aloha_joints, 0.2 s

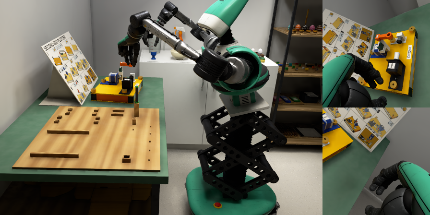R joints 143 78 -90 124 -88 87 -138, 462 -259 1052, 0 0 -100, 100 9 0, 26, tips 15 26 124, 23 67 126, 6 67 125, -10 41 66, -22 39 60. L joints 130 57 -88 94 118 -76 -18, 541 178 1053, 0 -1 -100, -51 86 -1, 21, tips 15 -29 124, 24 -65 126, 6 -65 125, -10 -41 66, -21 -39 59. Torso joints 139. Base. Camera 447 1470 1378, -3 -92 -38, -100 2 3
[2.264, 1.003, -1.528, 1.648, 2.059, -1.324, -0.319, 0.22, 0.015, -0.029, 0.124, 0.024, -0.065, 0.126, 0.006, -0.065, 0.125, -0.010, -0.041, 0.066, -0.021, -0.039, 0.059, 2.491, 1.355, -1.578, 2.157, -1.531, 1.525, -2.415, 0.27, 0.015, 0.026, 0.124, 0.023, 0.067, 0.126, 0.006, 0.067, 0.125, -0.010, 0.041, 0.066, -0.022, 0.039, 0.060, 0.139, 0.000, 0.000, 0.000]

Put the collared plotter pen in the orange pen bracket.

[2.277, 1.162, -1.522, 1.738, 1.987, -1.339, -0.220, 0.23, 0.015, -0.029, 0.124, 0.024, -0.065, 0.125, 0.006, -0.065, 0.125, -0.010, -0.041, 0.066, -0.021, -0.039, 0.060, 2.492, 1.354, -1.578, 2.157, -1.531, 1.527, -2.414, 0.27, 0.015, 0.026, 0.124, 0.023, 0.067, 0.126, 0.006, 0.067, 0.125, -0.010, 0.041, 0.066, -0.021, 0.039, 0.060, 0.139, 0.000, 0.000, 0.000]
